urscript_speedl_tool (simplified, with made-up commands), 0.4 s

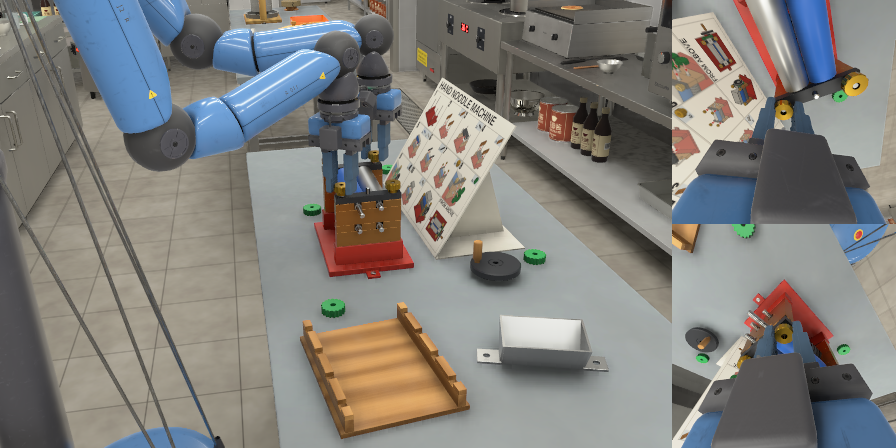R -6 436 1093, 0 100 0, -91 0 41, 26. L 60 436 1257, 0 100 0, -91 0 42, 26. Base. Camera 600, -2 42 91, 100 4 0

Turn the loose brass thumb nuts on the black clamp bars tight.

right: speedl(in_tool([-0.001, -0.001, 0.000, 0.00, 0.00, 0.57]), a=5)
right: rq_move(158)
left: speedl(in_tool([0.001, 0.000, 0.001, 0.00, 0.00, 0.57]), a=5)
left: rq_move(144)
set_base([0.000, 0.000, 0.000])
